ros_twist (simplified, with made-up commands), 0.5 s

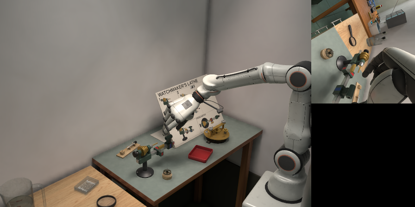R 601 95 181, 51 -3 -86, 15 99 5, 48, tips 21 19 177, 21 114 178, 9 62 105, -14 57 93, -31 56 84. Camera -179 1292 978, 54 -73 -42, -81 -59 0

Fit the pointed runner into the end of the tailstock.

twist: {linear: {x: 0.001, y: 0.001, z: 0.107}, angular: {x: 0.00, y: 0.00, z: 0.00}}
gripper: {position: 0.048}
thumb: {thumb_x: 0.000, thumb_y: 0.000, thumb_z: 0.000}
index: {index_x: 0.000, index_y: 0.000, index_z: 0.000}
middle: {middle_x: 0.000, middle_y: 0.000, middle_z: 0.000}
ring: {ring_x: 0.000, ring_y: 0.000, ring_z: 0.000}
little: {little_x: 0.000, little_y: 0.000, little_z: 0.000}
